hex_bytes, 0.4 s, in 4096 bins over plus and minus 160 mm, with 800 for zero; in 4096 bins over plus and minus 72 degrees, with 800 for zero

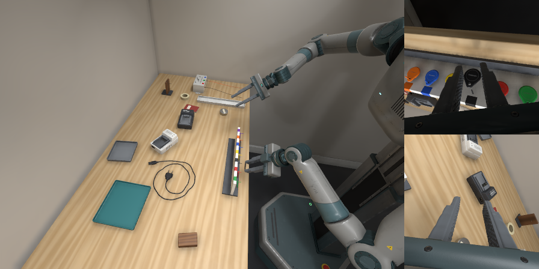R 207 608 884, -81 57 -8, -47 -58 67, 42. L 244 734 542, -45 81 37, -14 34 -93, 31. Base. Camera 802, 3 70 71, 100 -4 0

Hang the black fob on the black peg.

800800800800800800ACB7937FD82F800800800CA9800800800
